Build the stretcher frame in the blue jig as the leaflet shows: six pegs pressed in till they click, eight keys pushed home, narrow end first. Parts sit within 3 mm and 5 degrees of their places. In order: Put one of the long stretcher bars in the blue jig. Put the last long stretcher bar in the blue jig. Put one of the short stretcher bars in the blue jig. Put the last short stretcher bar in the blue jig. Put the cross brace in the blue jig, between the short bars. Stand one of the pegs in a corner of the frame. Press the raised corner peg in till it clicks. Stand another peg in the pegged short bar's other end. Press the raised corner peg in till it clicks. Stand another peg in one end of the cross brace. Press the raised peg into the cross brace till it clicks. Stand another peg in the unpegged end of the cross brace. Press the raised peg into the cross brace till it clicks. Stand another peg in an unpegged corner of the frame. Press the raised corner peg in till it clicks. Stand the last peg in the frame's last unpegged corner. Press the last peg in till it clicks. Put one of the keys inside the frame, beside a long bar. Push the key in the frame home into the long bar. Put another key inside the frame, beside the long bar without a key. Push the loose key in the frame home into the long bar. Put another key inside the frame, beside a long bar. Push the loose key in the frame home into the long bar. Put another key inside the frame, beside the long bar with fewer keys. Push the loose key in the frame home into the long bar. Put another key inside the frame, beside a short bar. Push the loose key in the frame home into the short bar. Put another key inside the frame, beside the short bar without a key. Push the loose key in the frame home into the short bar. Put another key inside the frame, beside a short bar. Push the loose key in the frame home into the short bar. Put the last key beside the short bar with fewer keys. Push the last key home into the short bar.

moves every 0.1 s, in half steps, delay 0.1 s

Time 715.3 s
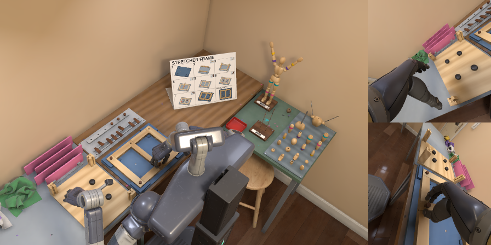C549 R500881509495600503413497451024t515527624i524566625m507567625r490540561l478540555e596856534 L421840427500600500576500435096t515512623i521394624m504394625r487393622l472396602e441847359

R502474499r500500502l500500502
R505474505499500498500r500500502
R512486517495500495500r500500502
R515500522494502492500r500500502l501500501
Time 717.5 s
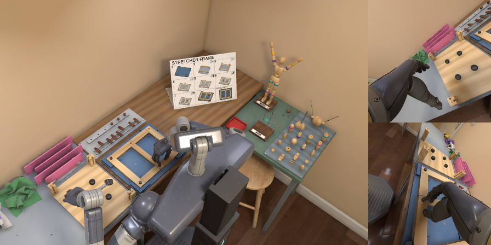C549 R502878514500600499412500453024t515527625i523566626m507567625r490540566l479539560e596854536 L421840427500600500576500435096t515512623i521394624m504394625r487393622l472396602e441847359

R421496569500526500500e437486544
R410500580500530500500e428486542
R407500584502530500500i500501500e426484539
R407500582502532500500e423482534
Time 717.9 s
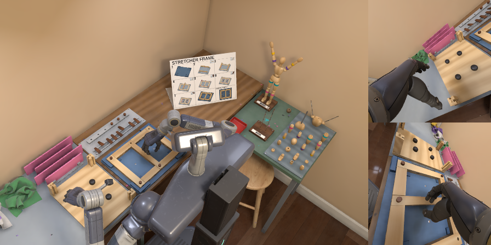C549 R489877526500600499406500466024t515527625i524566625m507567625r490540566l479539560e583850545 L421840427500600500576500435096t515512623i521394624m504394625r487393622l472396602e441847359

R407498582501532502500e420478530
R405498583501532502500e422478524
R405500583502532500500e417478518
R406500586502532500500e414474514
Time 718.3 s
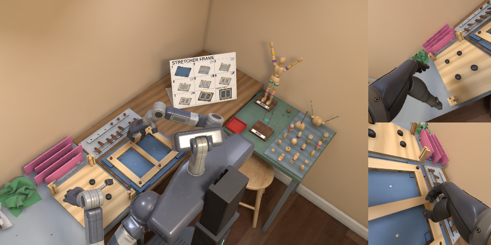C549 R466877546501600499400500492024t515527625i524566625m507567625r490540566l479539560e566845552 L421840427500600500576500435096t515512623i521394624m504394625r487393622l472396602e441847359

R406500586501532502500e413470509
R407498584501532502500
R410498580504530501500
R415500576504528501500
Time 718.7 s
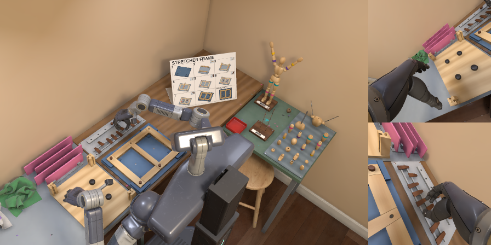C549 R444877565501600499401501516024t515527625i524566625m507567625r490540566l479539560e546839554 L421840427500600500576500435096t515512623i521394624m504394625r487393622l472396602e441847359

R436506558501522502500
R467516533501512502500
R490518514502506500500
hold
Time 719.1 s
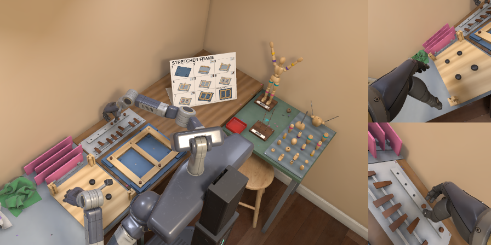C549 R430879577500600499405501531024t515527625i524566625m507567625r490540566l479539560e530835550 L421840427500600500576500435096t515512623i521394624m504394625r487393622l472396602e441847358

hold
hold
R502514499501500502500e502502500
R502528499
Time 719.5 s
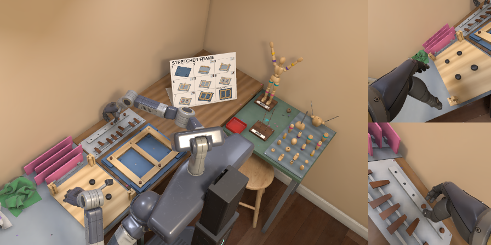C549 R430880578500600500405500532024t515527625i524566625m507567625r490540566l479539560e530835550 L421840427500600500576500435096t515512623i521394624m504394625r487393622l472396602e441847358

R502524499
R502516499
R502508499
hold
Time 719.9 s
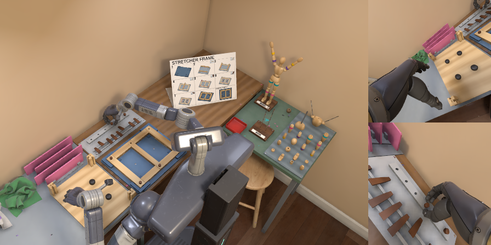C549 R430885578499600500405499532024t515527625i524566625m507567625r490540566l479539560e530837550 L421840427500600500576500435096t515512623i521394624m504394625r487393622l472396602e441847358

hold
hold
hold
R502496499
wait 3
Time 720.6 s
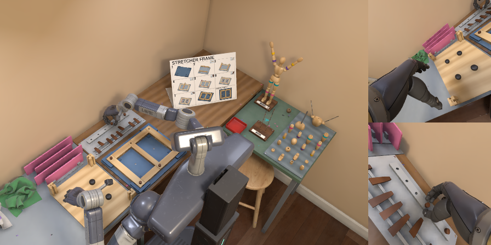C549 R430885578499600500405499532024t515527625i524566625m507567625r490540566l479539560e530837550 L421840427500600500576500435096t515512623i521394624m504394625r487393622l472396602e441847358

Rt500506500i500496500m500495500
R502500500
Ri500495500m500495500
R502500499t500505500i500495500m500495500
Rt500505500i500495500m500495500
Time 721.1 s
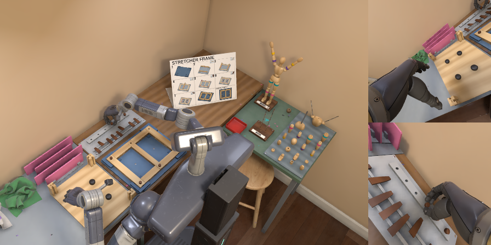C549 R430885578499600500405499532015t515532625i524562625m506562625r490540566l479539560e530837550 L421840427500600500576500435096t515512623i521394624m504394625r487393622l472396602e441847358

Rt500505500i500495500m500495500
Rt499500500i500495500m500499500
Rt500505498i499499499m500498499
R502492500t501510496i499498498m499497498r500501498l500500498
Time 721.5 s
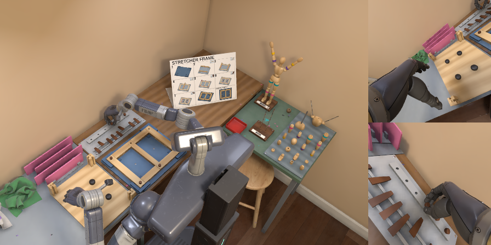C549 R430885578499600500405499532009t515534625i524557626m507558626r490540566l479539560e530837550 L421840427500600500576500435096t515512623i521394624m504394625r487393622l472396602e441847358

R502484500t502514495i499497498m499495497r500500497
R502476499t501512496i499495498l501500497
R505470495t501510497i499493498r500500497
R522460477r500500497l501501497
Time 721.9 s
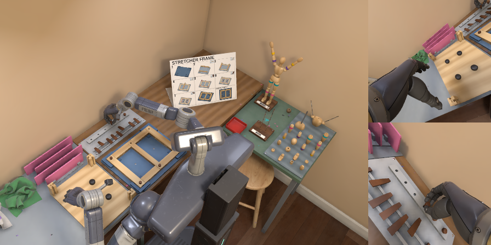C549 R430883578499600500405499532006t516537624i524559625m506558625r490540563l479539558e530836550 L421840427500600500576500435096t515512623i521394624m504394625r487393622l472396602e441847358

R542456455
R562470435i498494498r500500497l500500498e565504520
R574488420l500500498e573516514
R578498412e570522507
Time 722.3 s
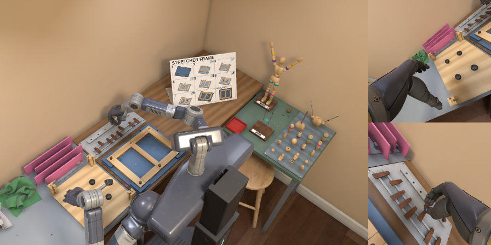C549 R440875567499600501405499532006t515537624i524558625m506557624r490540560l479540554e540836554 L421840427500600500576500435096t515512623i521394624m504394625r487393622l472396602e441847358

R577500414m500496499r500501498l500501498e564522501
R571502421e554520497
R561502431e543518494
R543504451t500510497r500501499l500501499e528512495
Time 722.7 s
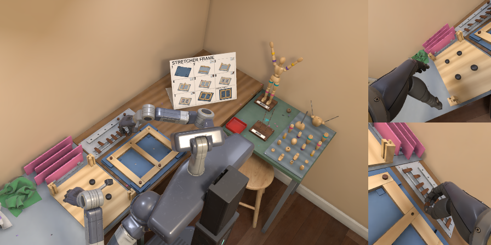C549 R455874549499600501405498532006t515537624i524559625m506557625r490541557l479541552e555841554 L421840427500600500576500435096t515512623i521394624m504394625r487393622l472396602e441847359

R523506473
R509506488
Rt501510497r499501499l500500499
R502500500
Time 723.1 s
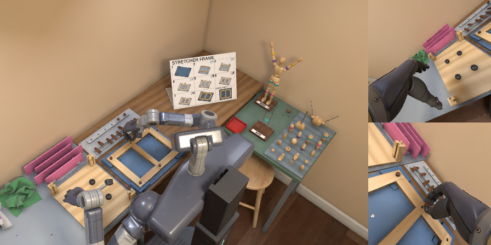C549 R460876544499600500405499532006t515537624i524558625m506557625r490542557l478542552e560843553 L421840427500600500576500435096t515512623i521394624m504394625r487393622l472396602e441847359

hold
R504500501
R506510501500500508500
R506518500500500515500
R506516500501500511500
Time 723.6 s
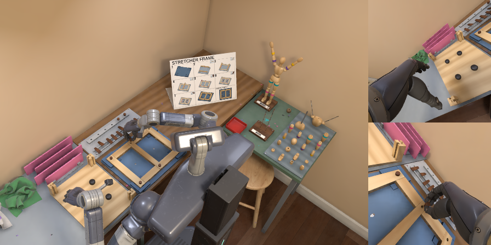C549 R460877544497600500405497532006t515537624i524559625m506557625r490542556l478542551e562844553 L421840427500600500576500435096t515512623i521394624m504394625r487393622l472396602e441847359

R504514499
R500512500
R500510500
hold
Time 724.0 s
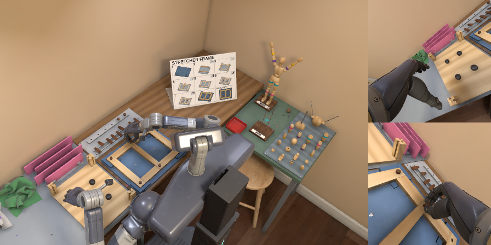C549 R461880544493600501406493532006t515537624i524559625m506557625r490542556l478542551e565848550 L422840427500600500576500435096t515512623i521394624m504394625r487393622l472396602e441847359

R502502499
hold
hold
Rt500505499i499497499m500498499
